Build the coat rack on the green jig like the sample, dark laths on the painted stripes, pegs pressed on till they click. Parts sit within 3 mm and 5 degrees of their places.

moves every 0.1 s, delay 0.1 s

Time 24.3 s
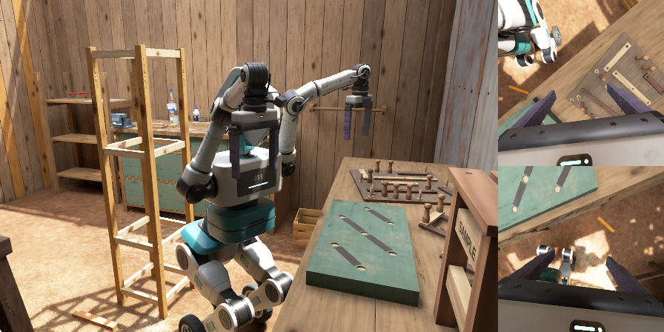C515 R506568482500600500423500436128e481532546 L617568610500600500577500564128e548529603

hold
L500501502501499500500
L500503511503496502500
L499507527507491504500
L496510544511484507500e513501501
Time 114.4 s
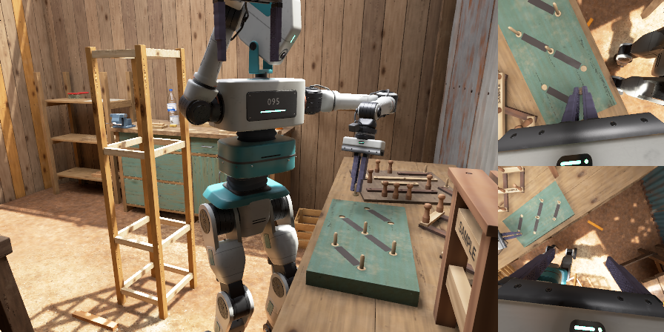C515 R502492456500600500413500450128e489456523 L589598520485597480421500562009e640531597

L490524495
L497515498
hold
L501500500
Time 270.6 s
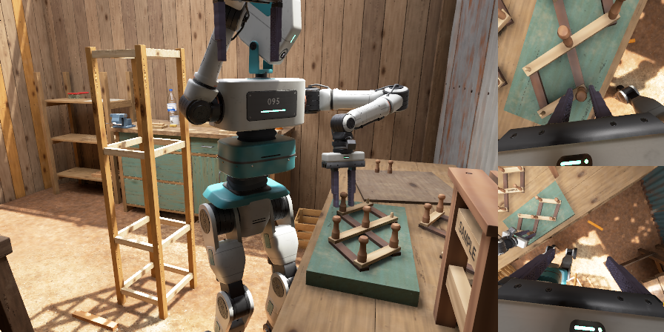C515 R502492456500600500413500450128e489456523 L579604511503599483401500483040e636523566

L510454504
L529466512499500500500e509486540
L549483521499501500500e512498562
L558495528499502500500
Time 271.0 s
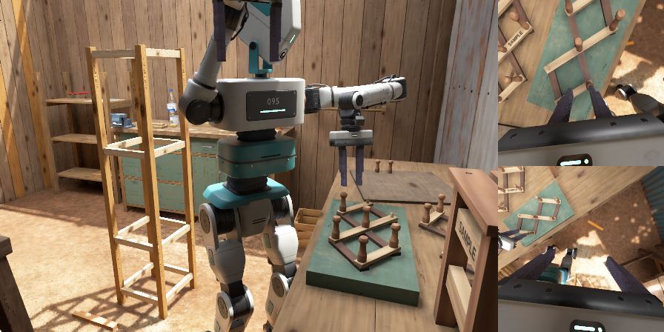C515 R502492456500600500413500450128e489456523 L588588514503598482401500483040e638516576

L558499530
L556500532499501499500
L556500534498501499500
L554500537498502499500
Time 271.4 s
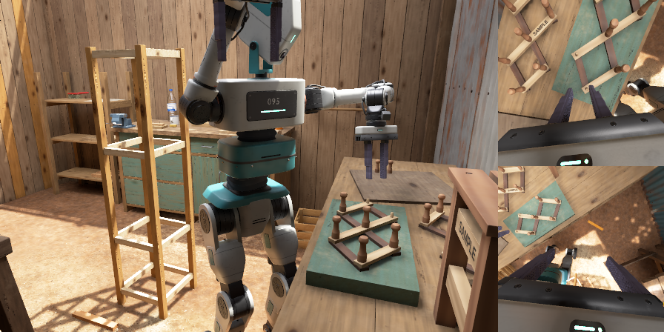C515 R502492456500600500413500450128e489456523 L613587528502598480401500486040e639522608

L552501539499502499500
L550501542499502499500
L547500545499502499500e472515544
L544500547499502499500e472516539
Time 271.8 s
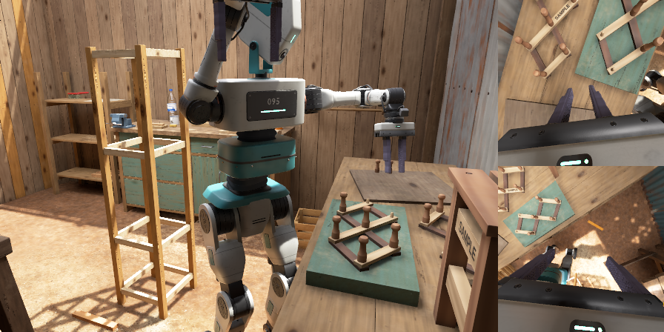C515 R502492456500600500413500450128e489456523 L635587546502597477401499488040e629528634

L541500549499502499500e472516533
L538500552499502499500
L534500555499502499500
L530500557499502499500
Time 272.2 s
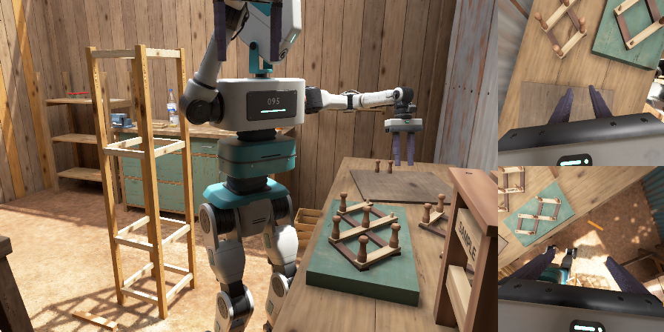C515 R502492456500600500413500450128e489456523 L652587568502597474400500491040e616535649

L527500559499502500500e475511518
L523500560499502500500
L519501561499501499500
L515500563499501499500e479506512
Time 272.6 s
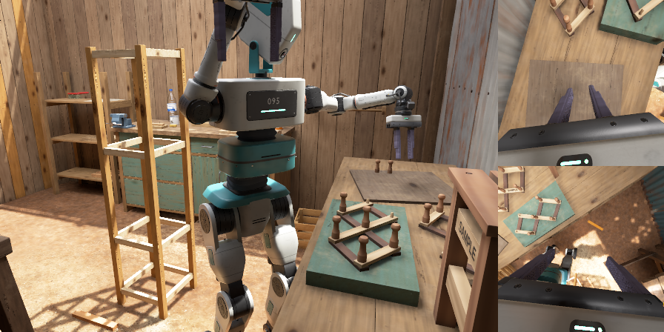C515 R502492456500600500413500450128e489456523 L663587594501596471400499494040e605539657

L511500564499502500500e481505510
L508501563499502500500e484502508
L504502564500502499500e486500507
L501504564500502499500e488500506
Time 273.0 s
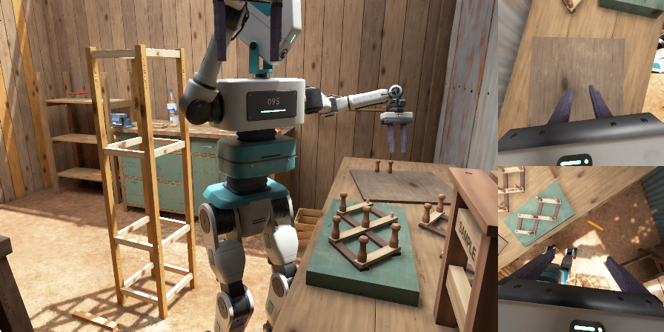C515 R502492456500600500413500450128e489456523 L667587622501595468400499496040e596540662

L498506564499502500500e488490507
L496510563e491487506
L495514561500501499500
L493520553500501499500
